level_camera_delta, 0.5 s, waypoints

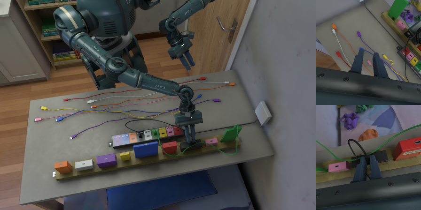R 144 971 434, 14 70 -70, -98 1 -19, 10. L 150 851 753, 52 73 -44, -63 -1 -78, 23. Base. Camera 1052, 0 85 53, 100 0 0

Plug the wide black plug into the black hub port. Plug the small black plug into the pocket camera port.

R500501501506500502513 L502502497500500500500 B500500500
